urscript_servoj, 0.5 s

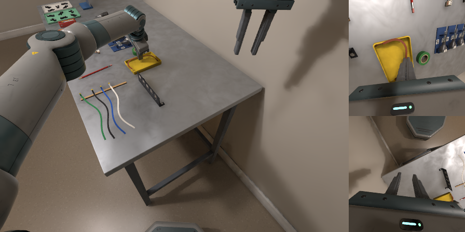R joints 110 35 -94 93 -73 96 -122, 627 -193 262, 0 0 -100, 0 100 0, 40. L joints 85 12 -95 38 72 -63 -23, 924 210 32, 43 12 -90, 73 54 42, 0. Torso joints 657. Camera 133 3 555, 62 2 -79, 4 -100 0
servoj([1.9231, 0.6130, -1.6473, 1.6218, -1.2791, 1.6796, -2.1259]) # right
rq_move(175) # right
servoj([1.4835, 0.2098, -1.6574, 0.6619, 1.2627, -1.1044, -0.4074]) # left
rq_move(255) # left
set_torso([0.657])

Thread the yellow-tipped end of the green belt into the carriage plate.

servoj([1.4746, 0.2114, -1.6509, 0.6559, 1.2590, -1.0830, -0.4202]) # left
rq_move(227) # left
